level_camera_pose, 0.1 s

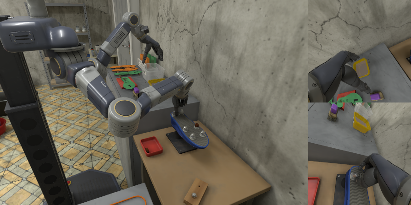R 110 454 768, -1 100 -1, 11 1 99, 16, tips 11 25 125, 15 68 125, 6 44 74, -10 41 66, -21 39 60. L -8 247 982, -1 100 0, -86 0 -52, 96, tips 15 12 123, 21 -106 124, 4 -106 125, -13 -107 122, -28 -104 102. Base. Camera 608, 0 47 89, 100 0 0
R528613442499600499511501599016t500500500i500500500m500500500r500500500l500500500 L498562495499600500414500448096t500500500i500500500m500500500r500500500l500500500 B500500500

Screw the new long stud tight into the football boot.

R521613439499600499511501599014t504501500i500499500m500500499r500500499 L497561495500600500414500448096
